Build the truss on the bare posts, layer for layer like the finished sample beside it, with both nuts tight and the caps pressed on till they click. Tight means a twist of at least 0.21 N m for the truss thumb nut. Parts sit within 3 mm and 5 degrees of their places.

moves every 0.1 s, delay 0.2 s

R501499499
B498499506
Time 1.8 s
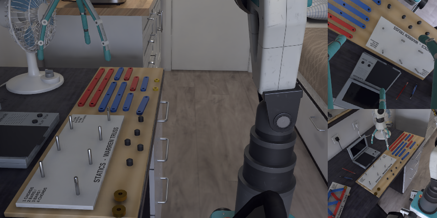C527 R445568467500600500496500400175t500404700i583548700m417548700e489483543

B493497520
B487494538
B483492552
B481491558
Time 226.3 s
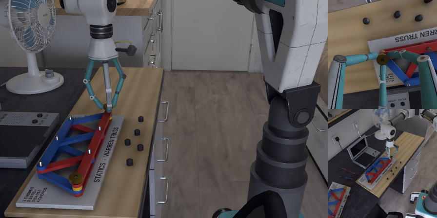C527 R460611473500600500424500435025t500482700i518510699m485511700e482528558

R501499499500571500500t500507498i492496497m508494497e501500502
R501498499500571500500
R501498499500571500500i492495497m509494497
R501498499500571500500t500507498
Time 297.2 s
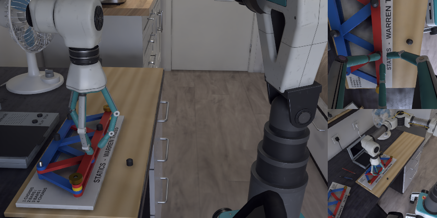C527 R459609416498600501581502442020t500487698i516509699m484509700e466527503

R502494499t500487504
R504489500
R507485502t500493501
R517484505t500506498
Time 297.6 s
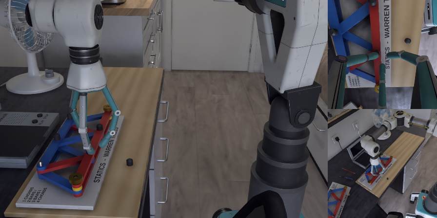C527 R460608415499600501582501442025t500480701i516509699m484509700e466527503

R526488507t500509497
R535495510
R539501511
R537509510t500501499
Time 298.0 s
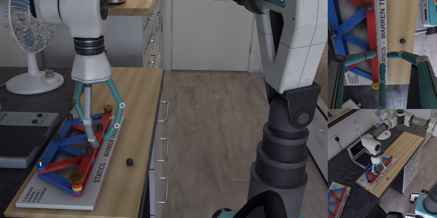C527 R464604417499600500582501442025t500479701i516509699m484509700e466524505

R532516509
R522522506
R514524504
R508522501
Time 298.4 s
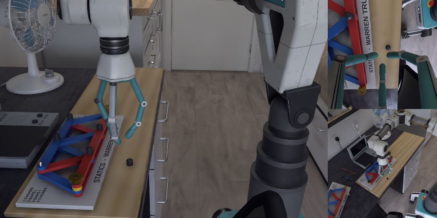C527 R476606421499600500582501442023t500482699i516509699m484509700e466525508

R504518500
R502511499
hold
hold
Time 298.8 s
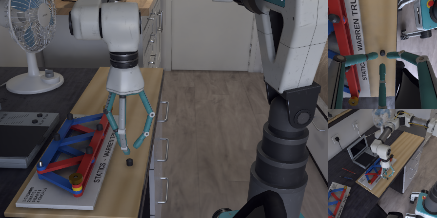C527 R479613422499600500582501442023t500482699i516509699m484509700e466529508

hold
R501505500
R501510500e500504501
R501514500e500506501
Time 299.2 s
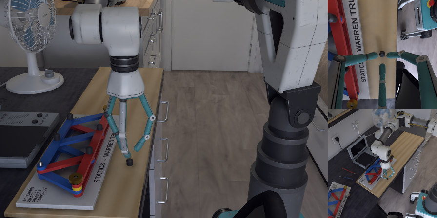C527 R479615422500600500582500442023t500482699i516509699m484509700e466530508

R500514499e500506501
R501513499
R501512499
R501509499
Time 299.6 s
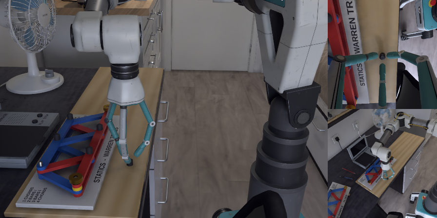C527 R479619422500600500582500442023t500482699i516509699m484509700e466531508

R501507499
hold
hold
hold
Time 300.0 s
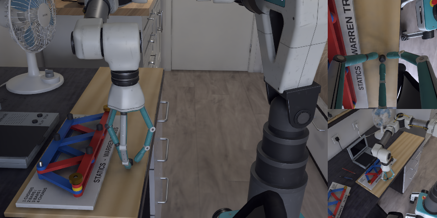C527 R479623422500600500582500442023t500482699i516509699m484509700e466533508

hold
Rt500504500i496498500m505497499
Rm505497499
Rt500504500m504497500
Rt500504500i497498500m503498500
Rt500505500i496498500m504498500
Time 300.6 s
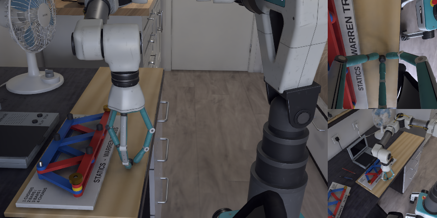C527 R479623422500600500582500442016t500485699i513507699m488507699e466534508

Rt500501500i499500500m501499500
Rt500504498i494496497m506496497
Rt500508496i489493495m512493495
Rt500511496i487492494m514492494
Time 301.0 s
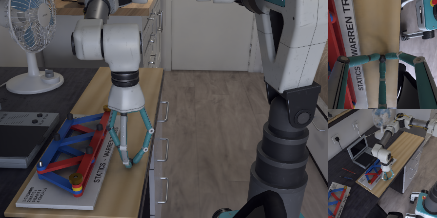C527 R479623422500600500582500442013t500487700i512507700m489507700e466534508

Ri487493495
R501495499t500509497
R501489499
R499479499i487492495
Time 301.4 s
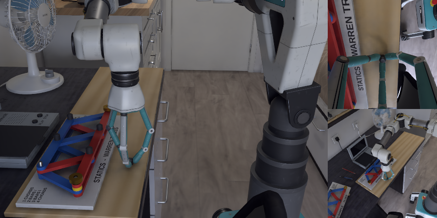C527 R479623422500600500582500442010t500489699i511506699m490505699e466534508

R497471498
R490465496
R481463492
R468465486
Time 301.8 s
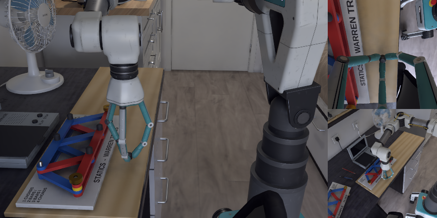C527 R479617422500600500582500442010t500489699i511506699m490505699e466531508

R456471482
R447479479
R443488477
R444494477
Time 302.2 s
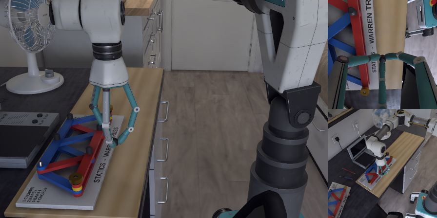C527 R469606418500600500582500442010t500489699i511506699m490505699e466526506

R446497478
R451499480
R455500483m514494495
R462502485
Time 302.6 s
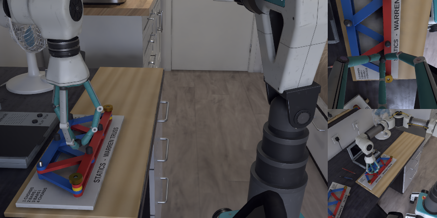C527 R450603410501600501582500442010t500489699i511506699m490505699e466526497

R468504487
R477507490
R486511494
R493511497
